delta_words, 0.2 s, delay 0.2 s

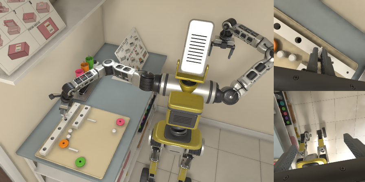R 531 834 1187, 0 100 0, 97 0 -23, 110. L -453 1124 958, -38 93 -2, -5 0 100, 8. Base. Camera 1250, 1 70 72, 100 -2 0

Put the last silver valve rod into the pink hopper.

L up 24 away 1 close 8 B500500500
